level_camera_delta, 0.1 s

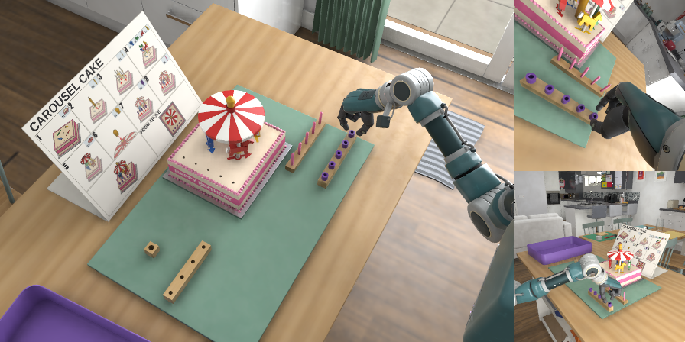R 239 1075 867, 1 100 0, -86 1 51, 10, tips 15 29 124, 16 64 124, 6 44 73, -10 40 65, -21 39 59. Base. Camera 1143, 0 82 57, 100 0 0

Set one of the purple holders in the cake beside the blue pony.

R500510504500500500503t499497501i499503500m500500500r500500500l500500500 B500500500
